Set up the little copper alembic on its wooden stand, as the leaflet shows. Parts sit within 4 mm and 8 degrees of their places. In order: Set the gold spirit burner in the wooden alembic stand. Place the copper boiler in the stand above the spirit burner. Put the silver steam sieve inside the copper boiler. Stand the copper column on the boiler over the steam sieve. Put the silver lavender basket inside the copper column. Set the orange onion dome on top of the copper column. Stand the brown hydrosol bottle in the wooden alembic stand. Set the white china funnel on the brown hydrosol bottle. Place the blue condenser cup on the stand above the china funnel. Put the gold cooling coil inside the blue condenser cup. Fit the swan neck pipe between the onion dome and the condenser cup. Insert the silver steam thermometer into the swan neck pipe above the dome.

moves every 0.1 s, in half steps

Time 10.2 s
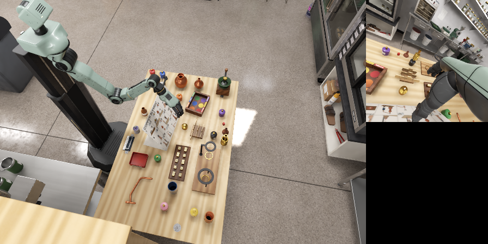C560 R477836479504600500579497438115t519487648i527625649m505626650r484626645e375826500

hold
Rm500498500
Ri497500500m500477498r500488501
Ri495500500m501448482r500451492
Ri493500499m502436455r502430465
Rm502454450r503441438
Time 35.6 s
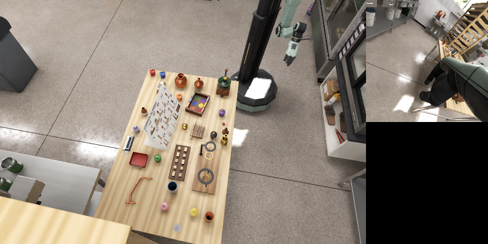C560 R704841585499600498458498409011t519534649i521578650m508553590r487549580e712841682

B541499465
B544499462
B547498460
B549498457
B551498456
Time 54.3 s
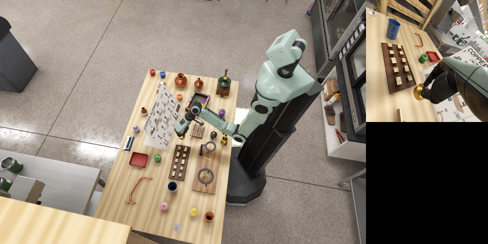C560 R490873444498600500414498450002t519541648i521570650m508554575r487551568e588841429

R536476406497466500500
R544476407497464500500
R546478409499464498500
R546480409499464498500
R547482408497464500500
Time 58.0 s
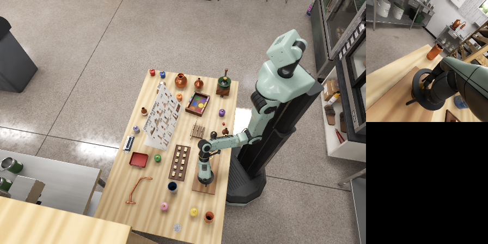C560 R530886370500600497497497400001t520542648i521570650m508554575r487551568e607841426

hold
hold
Rt502509498i502490497
R500496500t500499500i500499500
R500490500i500501500
R501486502
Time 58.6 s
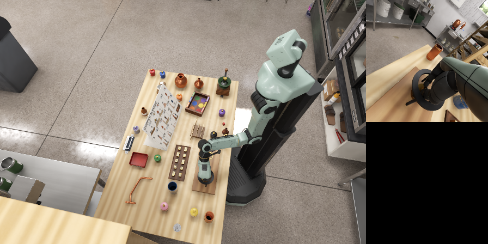C560 R530885370499600497497497400002t520541648i521571650m508554575r487551568e607841426

R500482500t500499500i500502500
R500478500t500497500i500504500m500499505r500498504
R500474500i499503500r500497507
R500472500t499499501m500499509r500497508
R500468500m500500505r500499507
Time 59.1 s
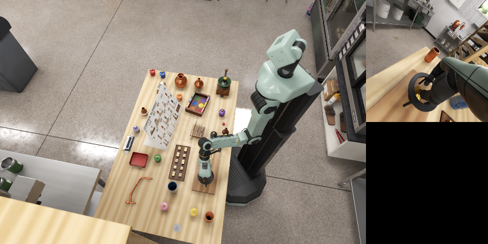C560 R530878370499600497497497400006t520538649i521574650m508553583r487548575e606841426

R500462500m499501505r500500505
R500458500m499500503
R500460500m500500503
R500470500t500499500m500500502r500500501
R500480500m500500502
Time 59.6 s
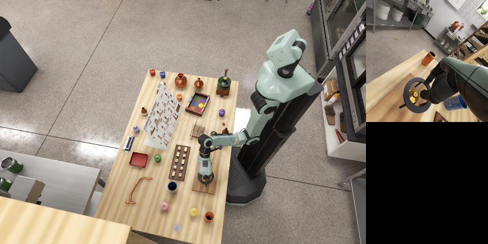C560 R530868370499600497497497400006t519538649i521574651m508553587r487548579e604841425

hold
R500498500m500499502
hold
hold
R490496517t500498500i500502500
R478492535498502501500t500495500i499506500
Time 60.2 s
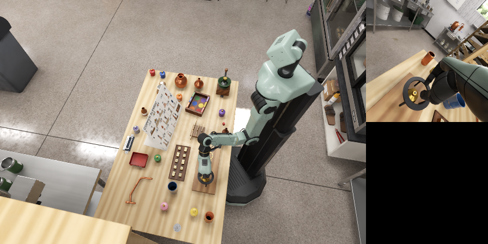C560 R528867372499600497496497400008t519537649i521575650m508552590r487548580e602841424

R466486559498504504500t500491500i499509500
R455482578499508506500t501490500i499511500
R451480586500514507500t500489500i499511500
R450480589503516510500t500489500i499511500
R452478591502518513500t500488500i500511500
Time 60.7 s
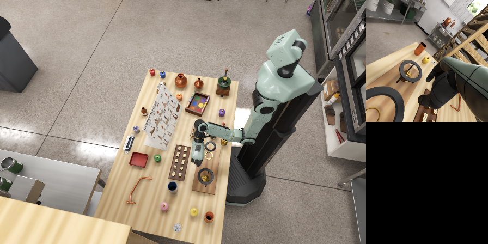C560 R516862394491600496486494401032t519521649i519592651m508552590r487548580e598842424

R450478589502522513500t500488499i500511499
R452478591502524513500t500489499i500511499
R452476591504522512500t500489500i500511500
R454474591504522512500t500489500i500510500
R454474591504522512500t500493500
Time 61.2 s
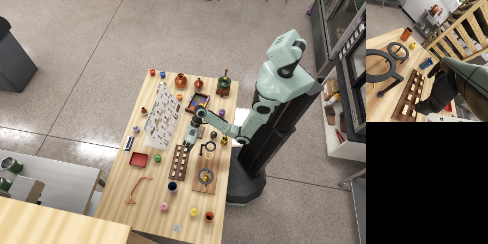C560 R502855420479598499466492406058t519503649i519609650m508552590r487548580e592841426

R454474591505520511500
R454474591506520508500
R456472593506518508500
R457472592504518509500
R459470591503518508500
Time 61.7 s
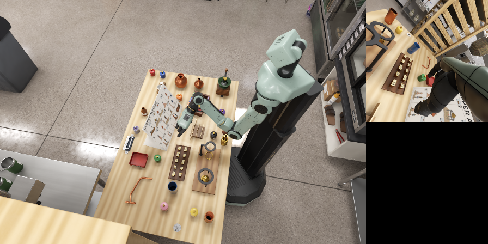C560 R490848445472596506451491413060t519502649i519611650m508552590r487548580e581839434

R459470591505518507500
R459468591506516505500
R459468591505516507500
R459468591505518507500
R459468591505518507500
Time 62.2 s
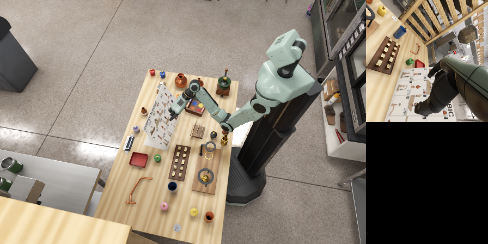C560 R478839471468594514438491422060t519502649i519611650m508552590r487548580e570835446

R460466589505518507500
R462468591505518507500
R462470591506518505500
R460470592506518505500
R462474591506518505500
